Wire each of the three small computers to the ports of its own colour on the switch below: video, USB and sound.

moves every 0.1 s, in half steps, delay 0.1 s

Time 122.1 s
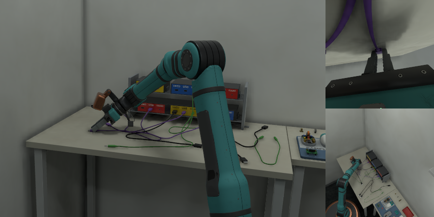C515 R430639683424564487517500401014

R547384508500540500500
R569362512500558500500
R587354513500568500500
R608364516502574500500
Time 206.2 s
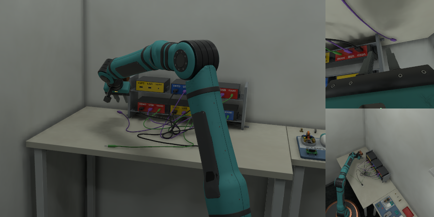C515 R456617726516571569402503520031

R446532619482486493500
R481534619483486495500
R504528601487488496500
R513520577492490497500
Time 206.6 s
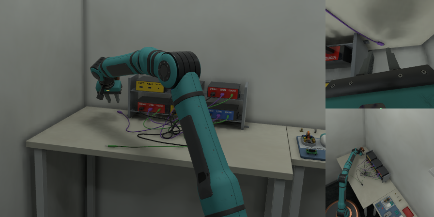C515 R447623744515577562401508513031

R510510545
hold
hold
R502496500500500500500
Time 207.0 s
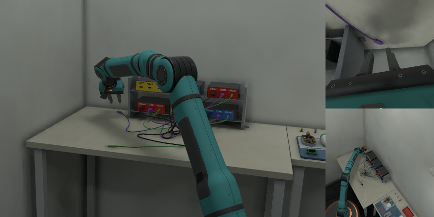C515 R448625752513578561401510509031

hold
hold
R499506508506494501540
R494516521514488503540
R491526533520482504535
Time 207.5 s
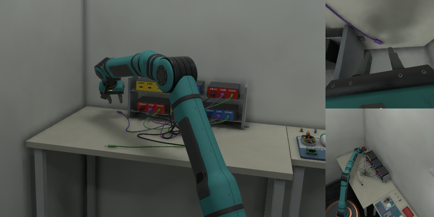C515 R448625752512578562401509508053

R487534539525480506500
R486536541526478509500
R489540540524480509500
R496540532518484508500
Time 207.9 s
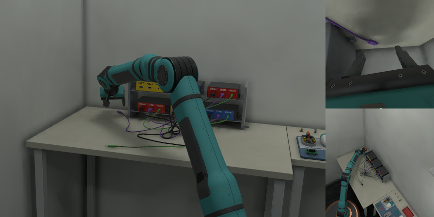C515 R446631759503570572400506499077

R503538526
R507536518
R509528513
R508518507
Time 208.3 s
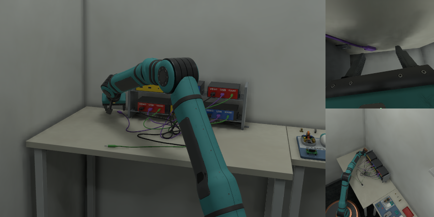C515 R446638763497565576400504493077

R504508502
hold
hold
R502498498500500500460
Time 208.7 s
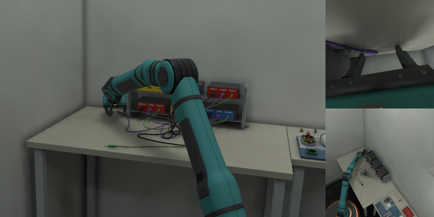C515 R447640764497565576400503493077

R502498498500500500460
R502496498500500500460
R502496498500500500460
R500496498500500500469
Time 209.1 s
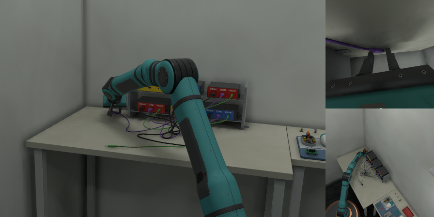C515 R447640764497565576400503493020

hold
hold
hold
R497480488502504500500
R494458476502510500500
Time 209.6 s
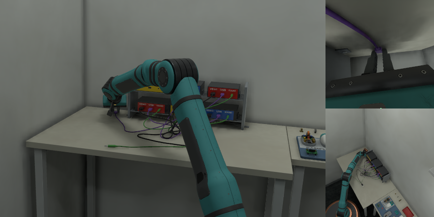C515 R447640764497565576400503493014

R489426453502518500500
R488402431500522502500
R489388408500524502500
R490382390500522502500
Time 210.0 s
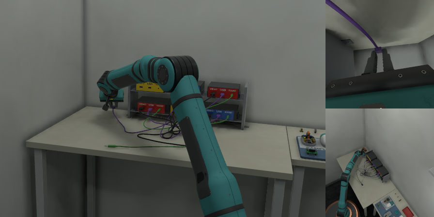C515 R445629757503565576400503502014

R494378380502520504500
R500380376500520504500
R521386378500518504500
R546396380500516502500
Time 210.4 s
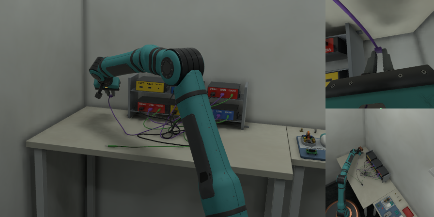C515 R444611739511564576401501513014

R586414393500514502500
R616434408500512502500
R640452423
R653466437500506500500
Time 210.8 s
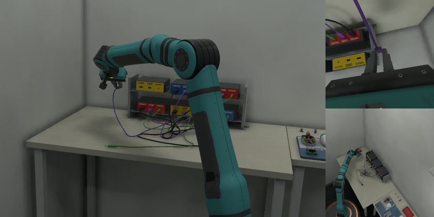C515 R456599723515564575402500520014

R654476455
R646488476
R615504518500500498500
R579518552
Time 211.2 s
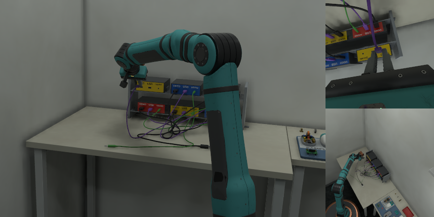C515 R480595717517564575402500522014

R545528564500498498500
R525530558
R514518536
hold
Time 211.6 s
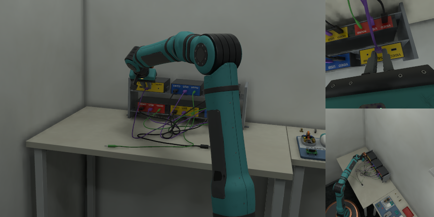C515 R487600726517565575402501521014

R503500505
hold
hold
hold
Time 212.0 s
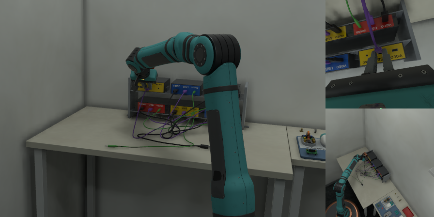C515 R488601728516564575402501521014

R502498502
R503498505498500500500
R504498509
R504496511
R505496513
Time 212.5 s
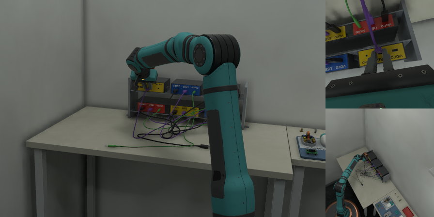C515 R488601728516565574402501521014

R505496513
R505496513
R505496515
R506496517
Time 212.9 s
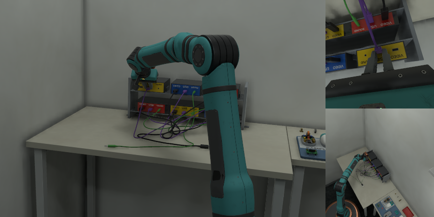C515 R488601731516565574402501521014

R507496521
R507496523
R507498525
R507498521
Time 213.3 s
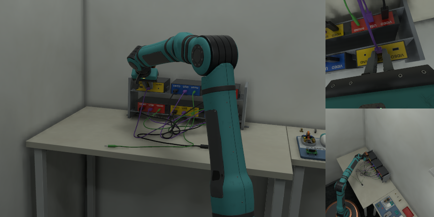C515 R489601732516566573402501521014

hold
R502498510
R500498502
R500498500
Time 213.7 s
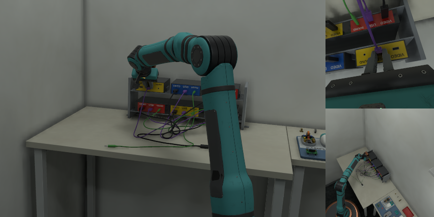C515 R489601732517567573402501521014

hold
R502498502
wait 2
R502496498500500500500
hold
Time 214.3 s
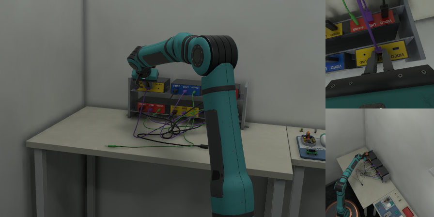C515 R489601732516566573402501521014

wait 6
R501496496500500500510
hold
hold
hold
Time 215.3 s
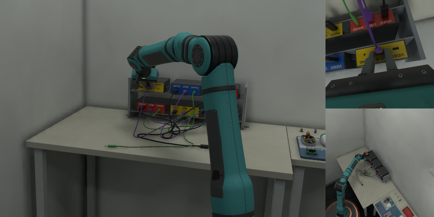C515 R489601732517566573402501521024

R501494496
R499480484504500499500
R494466464
R487456429
R479452394502494500495
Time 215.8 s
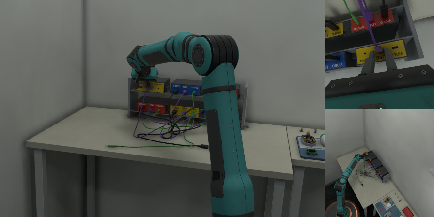C515 R488599730517565574402501521024

R475464368500478500500
R474478358500460500500
R481496365500442502500
R484506379500432502500
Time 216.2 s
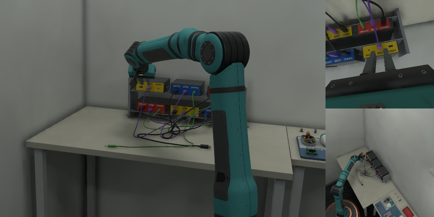C515 R484593713510564576401501513019

R489512394500430502500
R492512406500432502500
R494510412500436502500
R495508417500440500500
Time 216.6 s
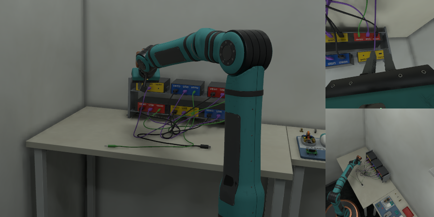C515 R482595695483565574403501477019

R494506420500440500500
R495506420502442501500
R495508419501440503500
R495508412501438503500
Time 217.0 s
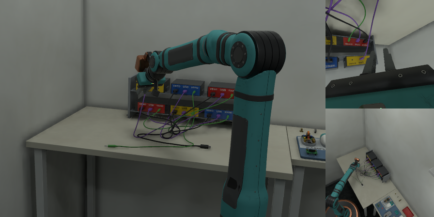C515 R481597683461565565415501448019

R495510405500432503500
R495510395500426503500
R494510388500422503500
R496510383500420503500
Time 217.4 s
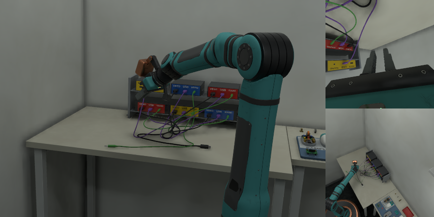C515 R480599669441565548437500422019

R497514381501418502500
R497520383500420500500
R494534389498424501500
R489548400498432500500
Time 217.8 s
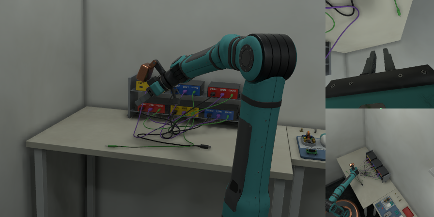C515 R480602651426564520475501403019

R485554429498452500500
R483552457498470500500
R488536478
hold
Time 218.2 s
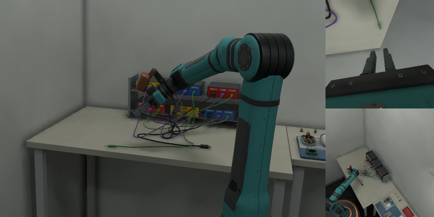C515 R477609639423564497504501400019

R498506494
hold
hold
hold
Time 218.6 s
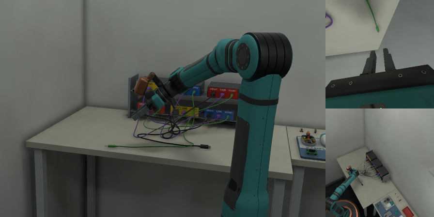C515 R476612638423564495507500400019

R484512497
R466528496
R442550494
R424566493
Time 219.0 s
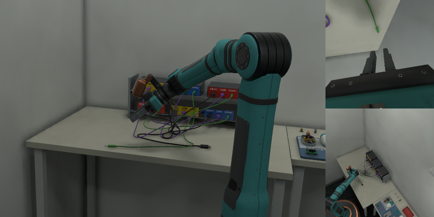C515 R474614637423564495507500400019

R414576492500502500500
R416582492
R432586493
R454586495
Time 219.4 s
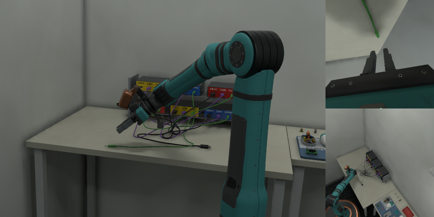C515 R461627637424564495506500400019

R472576496500500500500
R486558497
R492536496
hold
